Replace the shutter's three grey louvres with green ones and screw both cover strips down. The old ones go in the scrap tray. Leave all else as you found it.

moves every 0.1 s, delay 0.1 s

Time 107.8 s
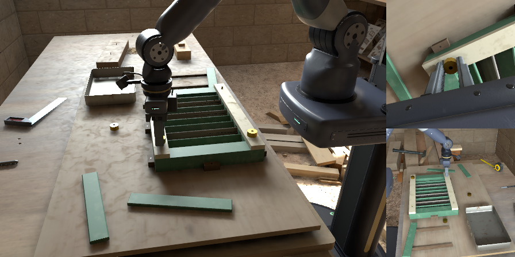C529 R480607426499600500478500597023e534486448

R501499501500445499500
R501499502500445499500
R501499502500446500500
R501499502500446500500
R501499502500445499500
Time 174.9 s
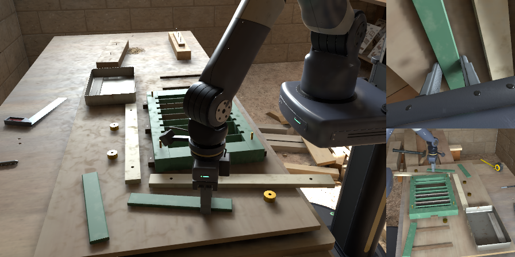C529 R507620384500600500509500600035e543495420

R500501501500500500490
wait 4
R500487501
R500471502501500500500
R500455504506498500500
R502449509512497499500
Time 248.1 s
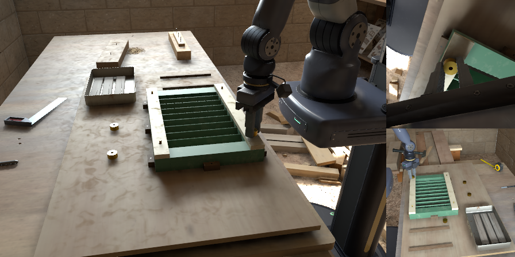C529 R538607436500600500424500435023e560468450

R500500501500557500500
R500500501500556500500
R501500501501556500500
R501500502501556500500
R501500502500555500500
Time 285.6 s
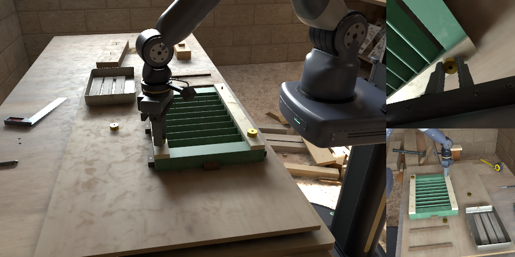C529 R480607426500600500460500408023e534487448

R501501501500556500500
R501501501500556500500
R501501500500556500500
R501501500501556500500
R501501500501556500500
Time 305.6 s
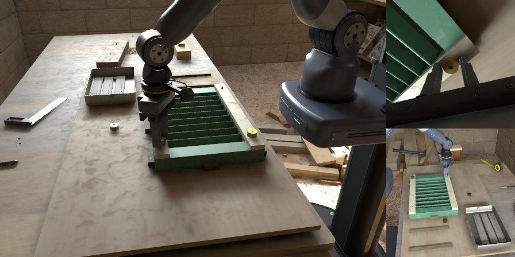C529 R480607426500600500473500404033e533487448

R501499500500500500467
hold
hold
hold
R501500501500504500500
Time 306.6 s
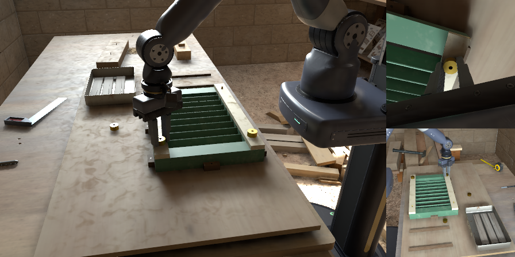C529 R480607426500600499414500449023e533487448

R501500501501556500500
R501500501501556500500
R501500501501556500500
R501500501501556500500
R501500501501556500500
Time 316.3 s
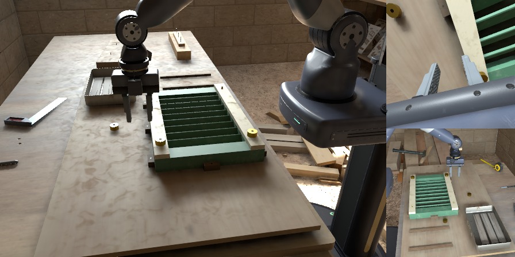C529 R462599446500600500596500529042e527489459

R468500537500447500500
R468500537500446500500
R469502535500447501500
R474509530500447501500
R481518522500447500500
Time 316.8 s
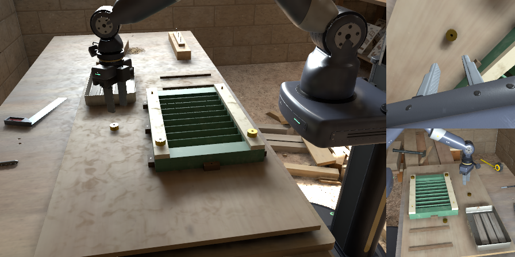C529 R445601464500600500528500596042e518501468

R488526514500449500500
R495529506500458501500
R499523502500471501500
R501510501500487500500
hold
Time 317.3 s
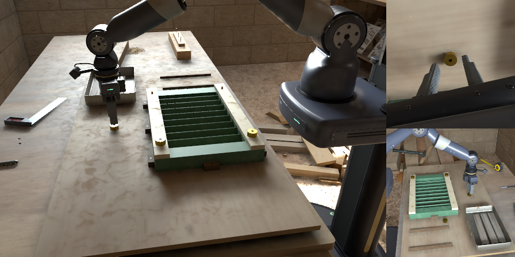C529 R441613468500600500464500593042e513510470

R501499500
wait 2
R501506500
R501512500
R501515500
R501513500
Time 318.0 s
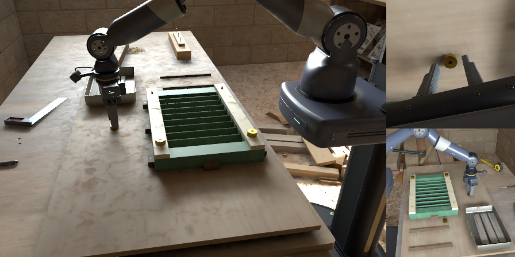C529 R441617468500600500464500593042e512512470

R501507500
R501502500
hold
R501499500500500500460
R501499500500500500460
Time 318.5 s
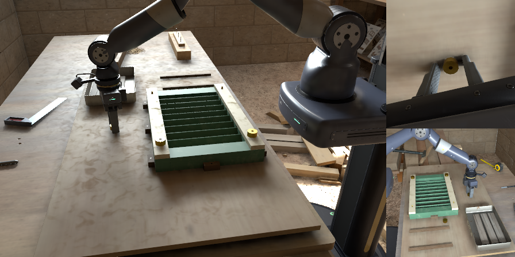C529 R441620468500600500464500593040e511514470

R501499500500500500460
hold
hold
hold
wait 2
R501487501500495500500
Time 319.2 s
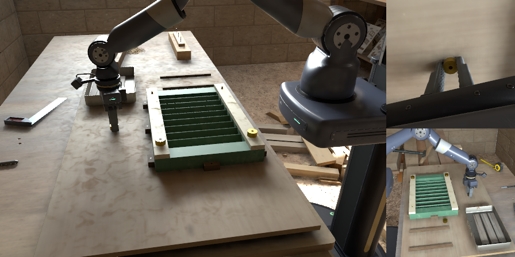C529 R441620468500600500464500593023e511514470

R501473501500488500500
R501461502500472501500
R503457504499458500500
R509463512499452500500
R517474521500449500500
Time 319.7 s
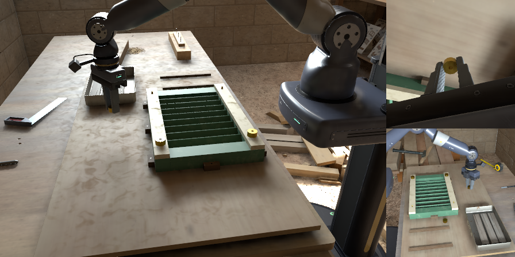C529 R443602470500600500419500559023e517502471

R525487530500449500500
R529495536500450500500
R532499541500448500500
R532500540500449500500
R532500540500449499500
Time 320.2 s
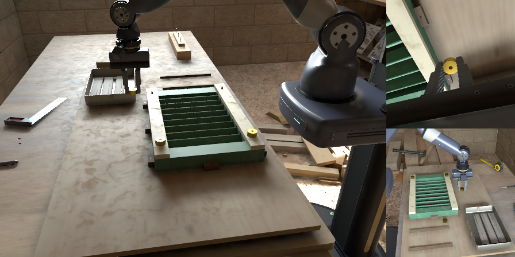C529 R458599489499600499405499468023e526491481

R531501539500450500500
R525505531500455500500
R518509522500463500500
R509507511501478500500
R504504504501490500500
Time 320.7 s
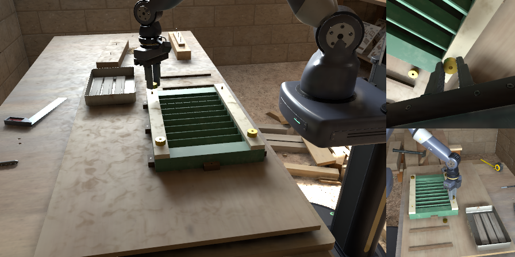C529 R469602504500600500450500414023e530487488

hold
hold
hold
R496502503
R492506505
R494508504
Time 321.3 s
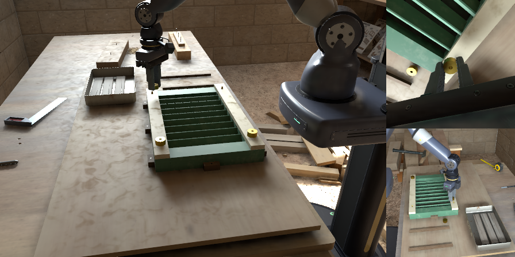C529 R468603504500600500452500412023e529488488

R498506501
R501505500
R501504500
R501503500
hold
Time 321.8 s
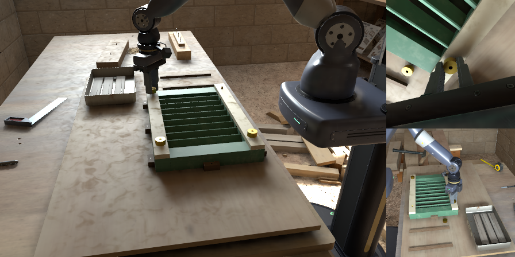C529 R466606505500600500452500412023e527491489

hold
R501500500500523500500
R501500500500546500500
R501500500500556500500
R501500500500556500500
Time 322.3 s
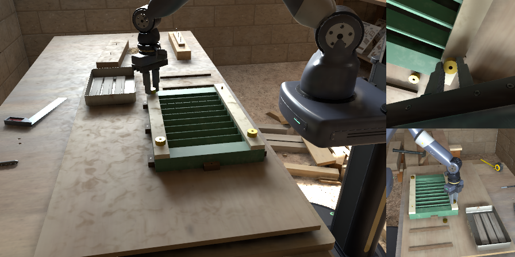C529 R466606505500600500419500441023e527491489

R501500500500556500500
R501500500500556500500
R501500500500556500500
R501500500500556500500
R501500500501556500500
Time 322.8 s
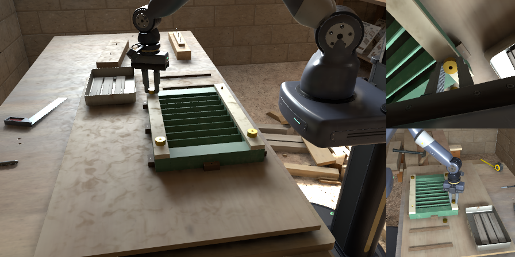C529 R466606505500600500408500540023e527491490

R501500500501556500500
R501500500500556500500
R501500500500556500500
R501500500500556500500
R501500500500556500500
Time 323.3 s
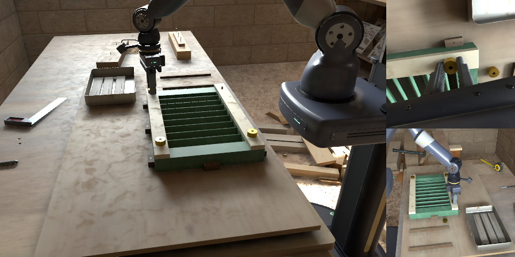C529 R466607505500600500489500599023e527491489

R501500500500556499500
R501500500500555499500
R501500500501556500500
R501500500501556500500
R501500500500557500500
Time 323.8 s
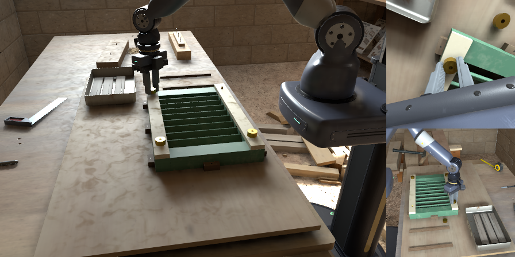C529 R466607505500600500581500559023e527491489

R501500500500555500500
R501500500500556499500
R501500500500556499500
R501500500500557499500
R501500500500556500500
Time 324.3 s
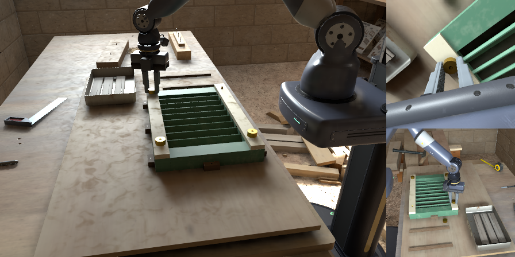C529 R466607505500600500592500461023e527491490

R501500500500556499500
R501500500500555499500
R501500500500556500500
R501500500500552500500
R501500500500532499500
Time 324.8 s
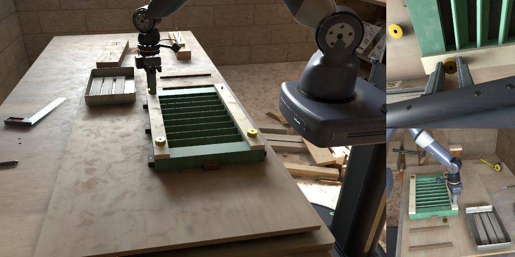C529 R466607505500600500522500402023e527491490

R501500500500512500500
R501500500500502500500
hold
R501500500500500500510
hold
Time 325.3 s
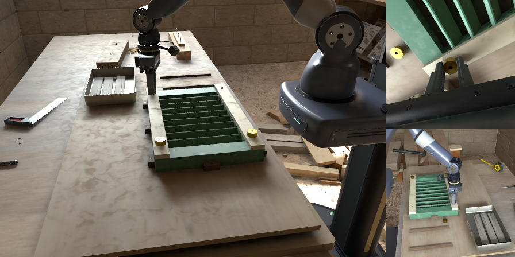C529 R466607505500600500493500400023e527491490

hold
hold
R501499500500496500500
R501499500500477500500
R500499500500456500500
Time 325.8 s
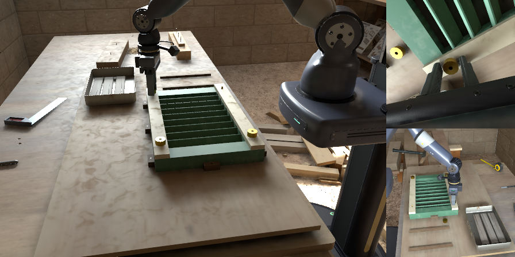C529 R466607505500600500500500400033e527492490

R500499500500446500500
R501499500500444500500
R501499500499444500500
R501499500499444500500
R501500501500444500500
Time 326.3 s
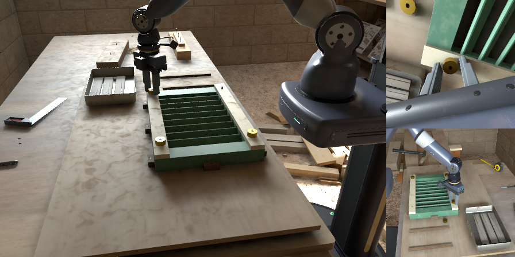C529 R466607505500600500584500446033e527492490

R501499500500444501500
R501499500499444500500
R501499500499443500500
R501500500500444500500
R501499500500444500500
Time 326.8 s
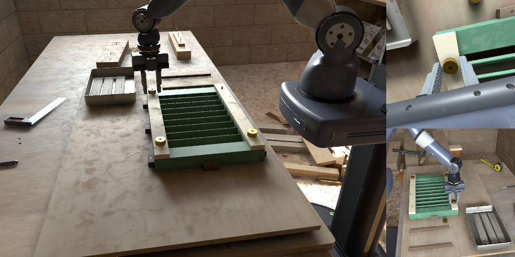C529 R466607505500600500589500546033e527491489

R501499500500443500500
R500499500499444500500
R501499500499444500500
R501499500500443500500
R501499500500443500500
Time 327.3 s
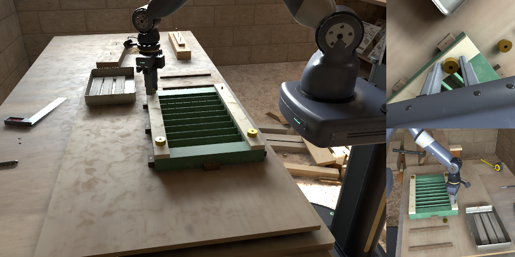C529 R466607505500600500505500600033e527491489

R501499500500444500500
R501499500499444500500
R501499500499444500500
R500500500500444501500
R501500500500444501500
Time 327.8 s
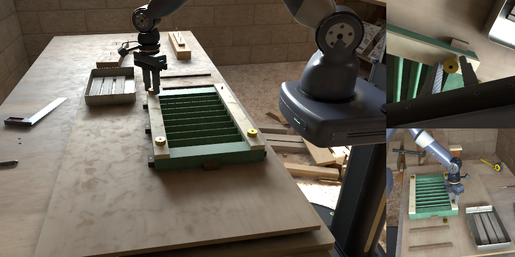C529 R466606505500600500416500554033e527491490

R501499500500444500500
R501499500500444500500
R500499500500444500500
R501499500500447500500
R501499500500466500500
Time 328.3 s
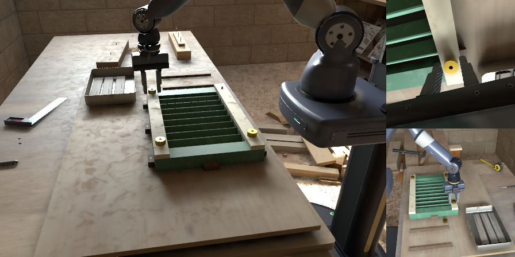C529 R466606505500600500411500455033e527491489

hold
hold
R501499500500500500467
hold
hold
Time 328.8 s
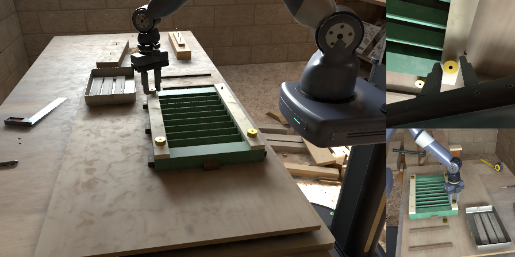C529 R466606505500600500421500438025e527491489

hold
R501499500500504500500
R501499500500524500500
R501500500500544500500
R501500500500554500500
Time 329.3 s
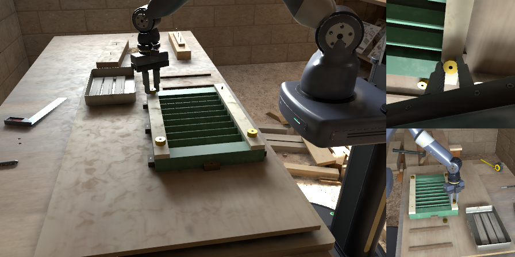C529 R466606505500600500409500458023e527491489

R501500501500557500500
R501500501500556500500
R501500501501555500500
R501500500501556500500
R501500500500556500500
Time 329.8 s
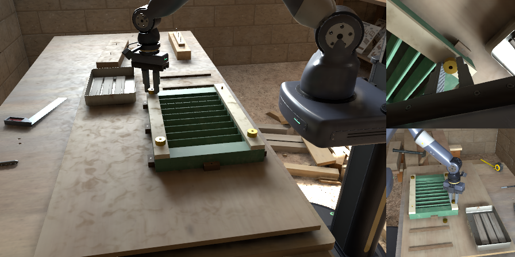C529 R466606505500600500418500558023e527491489

R501500500500556500500
R502500500501556500500
R502500500501556500500
R502500500500556500500
R502500500500557500500
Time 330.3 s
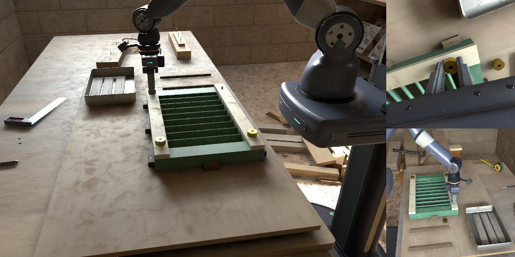C529 R466606505500600500509500600023e527491490

R502500500500556499500
R502500500500556499500
R502500500500556500500
R502500500501556500500
R501500500500557499500
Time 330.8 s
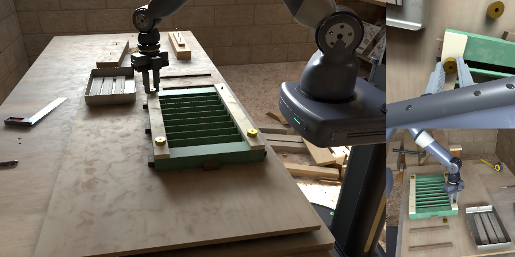C529 R466606505500600500591500542023e527491490

R501500500500556499500
R501499500500556500500
R501500499501557500500
R501500499501557499500
R501500500500555500500
